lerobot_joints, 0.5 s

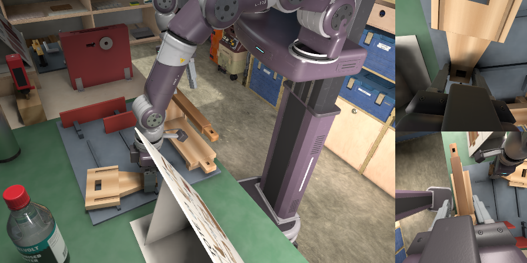R joints -29 45 -3 109 -128 -32 60, 395 103 217, -10 42 -90, 97 23 0, 54. L joints 8 65 19 69 3 22 -14, 531 248 32, 7 -1 -100, -8 -100 0, 56. Torso joints 872. Camera 594 810 656, -26 -73 -63, -95 30 4
{"right_j1.pos": -29.1, "right_j2.pos": 45.1, "right_j3.pos": -2.5, "right_j4.pos": 108.8, "right_j5.pos": -128.4, "right_j6.pos": -32.0, "right_j7.pos": 60.4, "right_grip.pos": 57, "left_j1.pos": 7.5, "left_j2.pos": 65.1, "left_j3.pos": 19.4, "left_j4.pos": 69.0, "left_j5.pos": 2.7, "left_j6.pos": 22.5, "left_j7.pos": -14.3, "left_grip.pos": 60, "t1.pos": 872.5}

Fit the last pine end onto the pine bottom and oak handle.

{"right_j1.pos": -29.1, "right_j2.pos": 45.1, "right_j3.pos": -2.5, "right_j4.pos": 108.8, "right_j5.pos": -128.5, "right_j6.pos": -32.0, "right_j7.pos": 60.5, "right_grip.pos": 57, "left_j1.pos": 7.8, "left_j2.pos": 63.0, "left_j3.pos": 21.0, "left_j4.pos": 72.0, "left_j5.pos": 2.1, "left_j6.pos": 21.0, "left_j7.pos": -14.1, "left_grip.pos": 60, "t1.pos": 872.4}
